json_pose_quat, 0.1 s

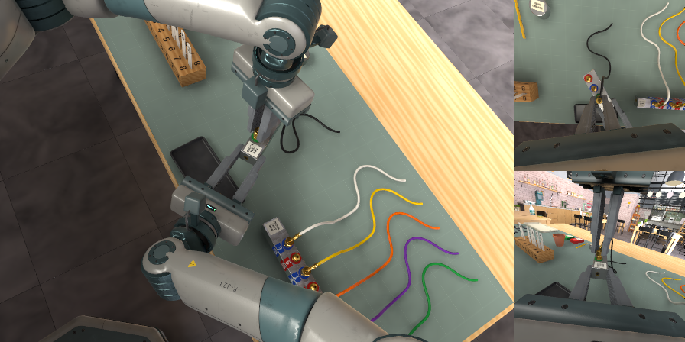R 615 215 85, 87 42 -27, 43 -90 0, 35. L 646 236 129, -1 -1 -100, 10 -100 1, 15. Camera 375 1 731, 33 26 -91, 80 -58 13
{"right": {"position": [0.615, 0.215, 0.085], "rotation": [0.135, -0.776, -0.177, -0.590], "gripper": 0.035}, "left": {"position": [0.646, 0.236, 0.129], "rotation": [0.004, 0.999, 0.048, -0.004], "gripper": 0.015}}

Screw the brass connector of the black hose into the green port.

{"right": {"position": [0.614, 0.215, 0.086], "rotation": [0.136, -0.773, -0.177, -0.593], "gripper": 0.025}, "left": {"position": [0.647, 0.236, 0.129], "rotation": [0.003, 0.961, -0.278, -0.006], "gripper": 0.009}}
